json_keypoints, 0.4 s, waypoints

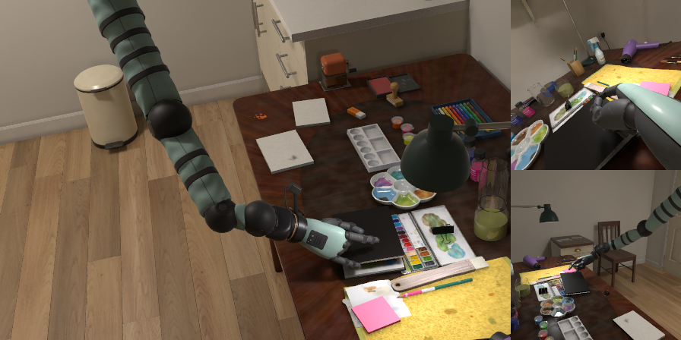R 434 -428 85, 63 55 -55, 59 -80 -12, 0, tips 33 78 95, 26 110 121, 5 40 64, -11 37 59, -40 104 102. Base. Camera 137 -1585 1130, 7 81 -58, 98 -18 -13
{"arm": {"points": [358.8, -493.7, 151.2, 428.5, -420.0, 86.3, 440.3, -436.1, 83.9], "thumb": [33.0, 78.2, 95.4], "index": [26.4, 110.0, 121.5], "middle": [5.0, 40.0, 64.2], "ring": [-11.2, 37.4, 58.9], "little": [-40.1, 103.8, 101.8]}, "base": [0.0, 0.0, 0.000]}

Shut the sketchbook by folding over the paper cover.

{"arm": {"points": [361.7, -494.7, 130.8, 438.1, -429.2, 64.7, 448.0, -446.4, 62.1], "thumb": [33.3, 78.1, 96.1], "index": [26.8, 110.2, 121.4], "middle": [5.0, 40.0, 64.1], "ring": [-11.5, 37.6, 59.3], "little": [-39.9, 103.5, 101.6]}, "base": [0.0, 0.3, 0.000]}
